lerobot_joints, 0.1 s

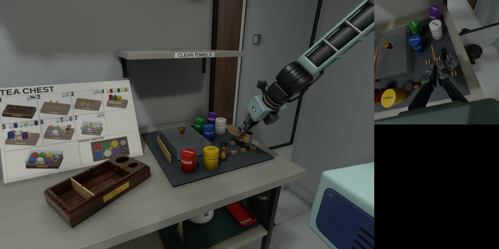R joints 52 60 49 123 31 -30 104, 583 -30 93, 62 11 -78, 17 -99 0, 3. Torso joints 437. Camera -45 353 393, 90 -24 -36, -26 -97 0
{"j1.pos": 51.5, "j2.pos": 60.4, "j3.pos": 48.8, "j4.pos": 123.3, "j5.pos": 31.0, "j6.pos": -29.7, "j7.pos": 104.0, "grip.pos": 2, "t1.pos": 436.9}

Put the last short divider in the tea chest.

{"j1.pos": 49.9, "j2.pos": 56.0, "j3.pos": 50.6, "j4.pos": 125.8, "j5.pos": 34.5, "j6.pos": -29.0, "j7.pos": 104.3, "grip.pos": 0, "t1.pos": 436.9}
